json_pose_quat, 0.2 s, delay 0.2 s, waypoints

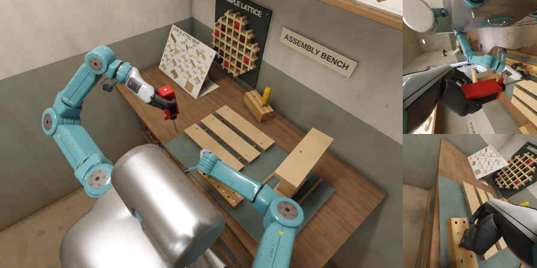R 417 193 92, 0 0 -100, 74 67 0, 7, tips 17 31 107, 18 63 108, 6 44 74. L 358 309 452, 76 -21 -61, 27 96 0, 36, tips 17 -21 124, 23 -72 126, 7 -72 125. Base. Camera 22 -173 959, 46 45 -77, 70 -72 0
{"right": {"position": [0.417, 0.193, 0.092], "rotation": [0.001, 0.406, 0.914, 0.001], "gripper": 0.007, "thumb": [0.017, 0.031, 0.107], "index": [0.018, 0.063, 0.108], "middle": [0.006, 0.044, 0.074]}, "left": {"position": [0.358, 0.309, 0.452], "rotation": [0.437, 0.121, 0.889, -0.059], "gripper": 0.036, "thumb": [0.017, -0.021, 0.124], "index": [0.023, -0.072, 0.126], "middle": [0.007, -0.072, 0.125]}, "base": [0.000, 0.000, 0.000]}

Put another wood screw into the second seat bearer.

{"right": {"position": [0.420, 0.190, 0.052], "rotation": [0.001, 0.407, 0.914, 0.000], "gripper": 0.008, "thumb": [0.018, 0.031, 0.107], "middle": [0.006, 0.044, 0.073]}, "left": {"position": [0.357, 0.309, 0.453], "gripper": 0.020, "thumb": [0.021, -0.056, 0.111], "index": [0.021, -0.052, 0.120], "middle": [0.006, -0.053, 0.118]}, "base": [0.000, 0.001, 0.000]}
